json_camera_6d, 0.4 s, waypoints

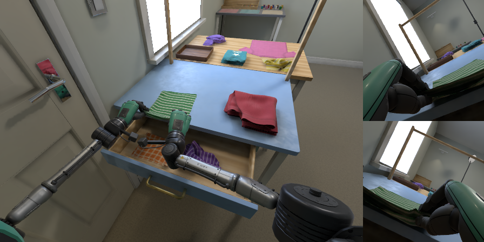R -24 -10 675, -1 -6 100, 20 -98 -6, 0, tips 15 41 125, 20 51 126, 4 49 126, -13 47 122, -28 49 110. L -159 -44 718, 39 0 92, -14 99 6, 0, tips 16 -40 125, 21 -53 126, 4 -49 126, -12 -47 122, -28 -49 109. Base. Head 14 36. Camera 1277, -4 -72 -69
{"right": {"position": [-0.024, -0.010, 0.675], "rotation": [-0.980, -0.196, -0.024, 0.197, -0.978, -0.061], "gripper": 0.000, "thumb": [0.015, 0.041, 0.125], "index": [0.020, 0.051, 0.126], "middle": [0.004, 0.049, 0.126], "ring": [-0.013, 0.047, 0.122], "little": [-0.028, 0.049, 0.110]}, "left": {"position": [-0.159, -0.044, 0.718], "rotation": [0.909, 0.152, -0.388, -0.139, 0.988, 0.062], "gripper": 0.000, "thumb": [0.016, -0.040, 0.125], "index": [0.021, -0.053, 0.126], "middle": [0.004, -0.049, 0.126], "ring": [-0.012, -0.047, 0.122], "little": [-0.028, -0.049, 0.109]}, "base": [0.000, 0.000, 0.000], "head": [0.248, 0.621]}

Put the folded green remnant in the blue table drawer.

{"right": {"position": [-0.048, -0.085, 0.537], "rotation": [-0.981, -0.193, -0.021, 0.194, -0.976, -0.099], "gripper": 0.000, "thumb": [0.017, 0.063, 0.115], "index": [0.020, 0.037, 0.120], "middle": [0.005, 0.042, 0.123], "ring": [-0.013, 0.047, 0.122], "little": [-0.028, 0.050, 0.110]}, "left": {"position": [-0.183, -0.119, 0.580], "rotation": [0.907, 0.153, -0.392, -0.127, 0.988, 0.092], "gripper": 0.000, "thumb": [0.018, -0.064, 0.115], "index": [0.020, -0.038, 0.120], "middle": [0.005, -0.042, 0.122], "ring": [-0.012, -0.047, 0.122], "little": [-0.028, -0.049, 0.109]}, "base": [0.000, 0.000, 0.000], "head": [0.248, 0.621]}
